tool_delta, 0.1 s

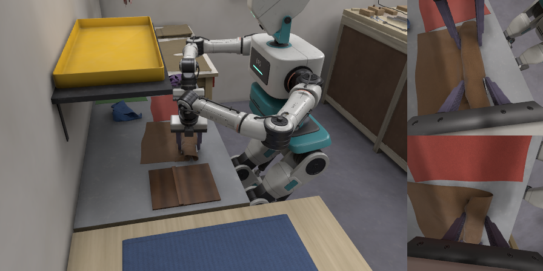R -52 738 1141, 1 94 -34, 100 0 3, 55. L -47 738 1012, -2 94 34, 100 1 4, 62. Base. Camera 756, 1 56 83, 100 -1 0

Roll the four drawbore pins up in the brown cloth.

R500500499500499499491 L500502499500500500489 B500500500
